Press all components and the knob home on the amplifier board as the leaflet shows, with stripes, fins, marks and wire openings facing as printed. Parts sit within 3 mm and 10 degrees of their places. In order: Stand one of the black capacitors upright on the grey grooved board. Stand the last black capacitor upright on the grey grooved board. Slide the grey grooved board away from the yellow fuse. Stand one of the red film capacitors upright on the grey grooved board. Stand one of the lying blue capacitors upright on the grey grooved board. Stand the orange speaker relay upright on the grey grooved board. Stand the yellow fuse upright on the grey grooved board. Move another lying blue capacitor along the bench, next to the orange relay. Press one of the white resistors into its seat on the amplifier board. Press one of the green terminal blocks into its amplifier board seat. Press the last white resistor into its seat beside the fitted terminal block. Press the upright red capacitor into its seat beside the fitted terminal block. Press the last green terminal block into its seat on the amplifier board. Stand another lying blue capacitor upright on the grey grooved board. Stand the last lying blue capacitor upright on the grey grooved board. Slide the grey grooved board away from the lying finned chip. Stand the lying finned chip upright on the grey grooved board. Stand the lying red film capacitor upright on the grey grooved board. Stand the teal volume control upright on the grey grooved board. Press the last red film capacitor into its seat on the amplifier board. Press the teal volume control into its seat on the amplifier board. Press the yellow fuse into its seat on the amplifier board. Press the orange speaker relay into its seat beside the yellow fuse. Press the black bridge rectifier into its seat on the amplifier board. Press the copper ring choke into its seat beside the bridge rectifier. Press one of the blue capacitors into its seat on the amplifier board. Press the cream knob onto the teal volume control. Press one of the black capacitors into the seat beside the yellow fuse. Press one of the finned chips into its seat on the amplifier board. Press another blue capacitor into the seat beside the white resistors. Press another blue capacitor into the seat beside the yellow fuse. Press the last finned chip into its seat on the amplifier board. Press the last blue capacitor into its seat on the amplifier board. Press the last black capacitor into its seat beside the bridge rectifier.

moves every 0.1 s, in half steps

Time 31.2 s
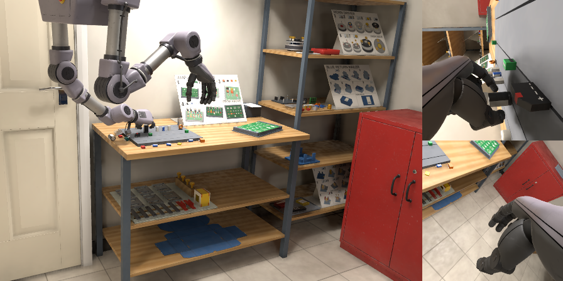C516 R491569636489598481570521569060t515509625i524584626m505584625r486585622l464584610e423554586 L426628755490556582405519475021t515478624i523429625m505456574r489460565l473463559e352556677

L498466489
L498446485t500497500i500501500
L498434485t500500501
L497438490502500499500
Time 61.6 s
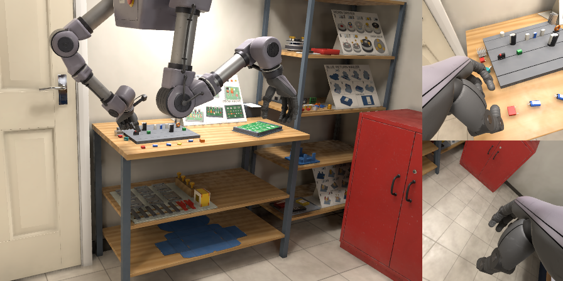C516 R556569579485598485585521549060t515509625i524584626m505584625r486585622l464584610e478554548 L424620697538591517556492418015t516474609i523433610m505456574r489460566l473462560e371523630

L502532499
L502546499
L502550499
L502544499
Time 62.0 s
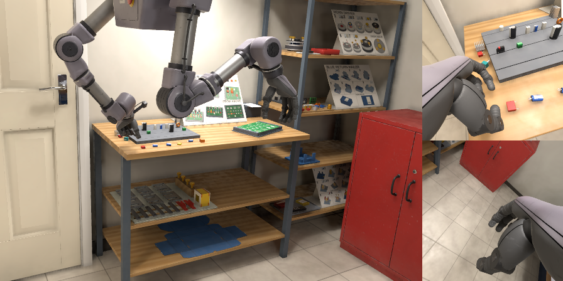C516 R556569579485598485585521549060t515509625i524584626m505584625r486585622l464584610e478554548 L425628697538591517556492417015t516474609i523433610m505456574r489460566l473462560e375528632

L500530500
L499516498
hold
hold
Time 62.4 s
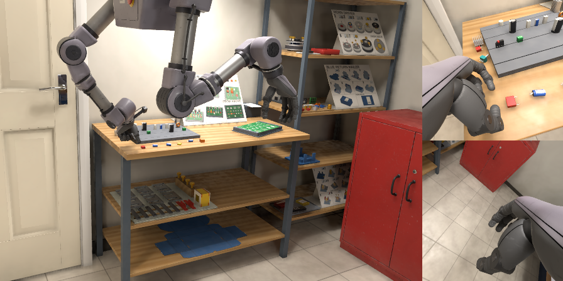C516 R556569579485598485585521549060t515509625i524584626m505584625r486585622l464584610e478554548 L425632697538591517556492418015t516474609i523433610m505456574r489460566l473462560e376530633

hold
L498500501
hold
L510508506
L527520514500502500500
L535528516
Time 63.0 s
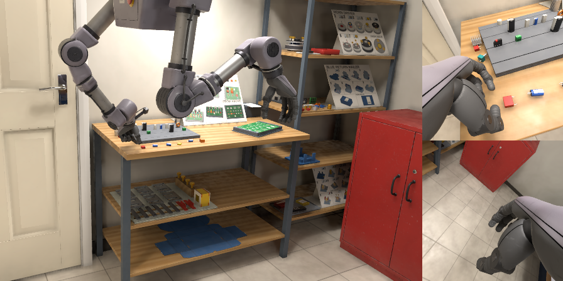C516 R556569579485598485585521549060t515509625i524584626m505584625r486585622l464584610e478554548 L426633698538591517556492417015t516474609i523433610m505456574r489460566l473462560e378532634

L527532514
L513528506
L505522501
L500514500
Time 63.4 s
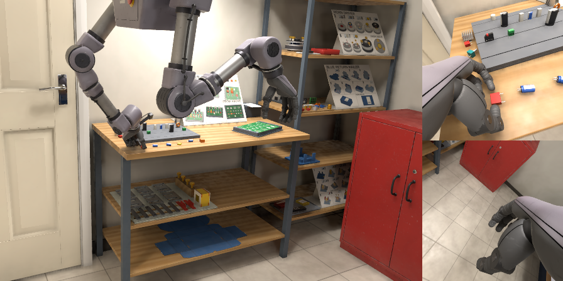C516 R556569579485598485585521549060t515509625i524584626m505584625r486585622l464584610e478554548 L431639700539591517555492417015t516474609i523433610m505456574r489460566l473462560e383537636

L500508500
hold
Lt499501500i500499501
Lt499496500i500503501
Lt499495501i499504501
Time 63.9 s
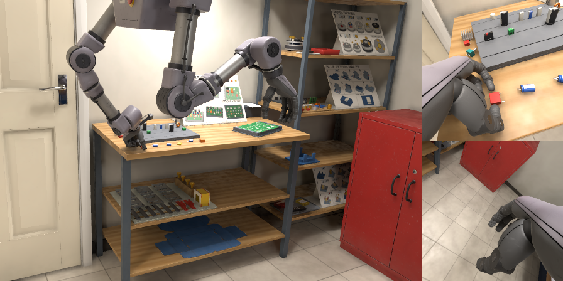C516 R556569579485598485585521549060t515509625i524584626m505584625r486585622l464584610e478554548 L431640700539591517555492417014t516474608i523434609m505456574r489460566l473462560e384537636

hold
L501506497i500504501
Li500504500
Li500504500
